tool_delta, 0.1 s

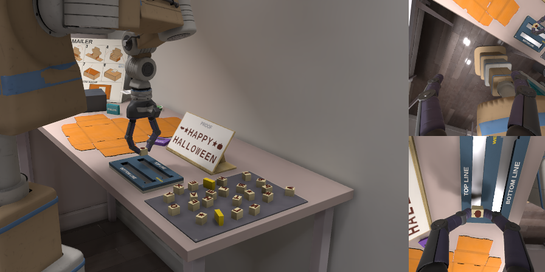R -173 460 1244, 0 100 -1, -81 -1 -59, 16, tips 0 -16 145, 0 17 146. L -520 147 1275, 0 100 0, 90 0 -44, 126, tips 0 75 146, 0 -74 147. Base. Camera 515, 0 32 95, 100 -1 0

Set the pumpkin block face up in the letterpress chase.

R490499506501499501485t500523488i500465481 L500500500
